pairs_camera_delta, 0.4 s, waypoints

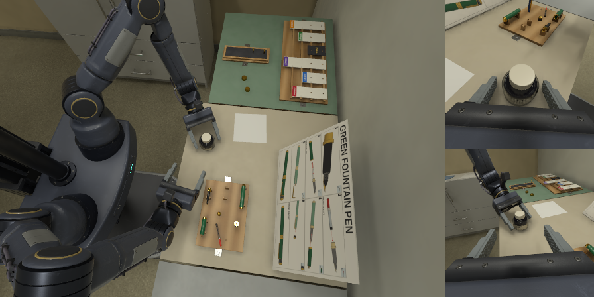R -111 74 811, 29 -71 64, 96 25 -15, 88. L -60 -29 970, 33 92 21, -92 36 -12, 84. Base. Camera 895, -4 -41 -91

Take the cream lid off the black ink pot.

R: position x=+0 y=+0 z=+0 | L: position x=-1 y=-9 z=-18 rotation rx=+0.7 ry=+0.9 rz=+0.1 | base forward=+0 left=+0 turn_left=+0.0
